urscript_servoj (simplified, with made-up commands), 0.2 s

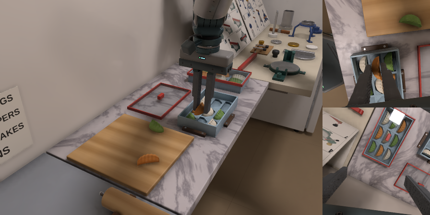R joints 103 57 -91 94 -82 99 -143, 611 -409 225, 0 0 -100, 0 100 0, 128. L joints 109 2 -123 95 -71 58 153, 559 -60 65, 0 0 -100, 95 -32 0, 20. Torso joints 654. Camera 533 654 473, 17 -85 -50, -98 -19 0
right: servoj([1.8014, 0.9985, -1.5935, 1.6402, -1.4356, 1.7316, -2.4905])
right: rq_move(0)
left: servoj([1.9056, 0.0348, -2.1411, 1.6560, -1.2329, 1.0109, 2.6696])
left: rq_move(215)
set_torso([0.654])

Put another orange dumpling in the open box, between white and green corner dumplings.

right: servoj([1.8012, 0.9983, -1.5936, 1.6392, -1.4357, 1.7315, -2.4913])
left: servoj([1.8820, 0.0213, -2.1560, 1.6467, -1.2525, 0.9927, 2.6799])
left: rq_move(217)
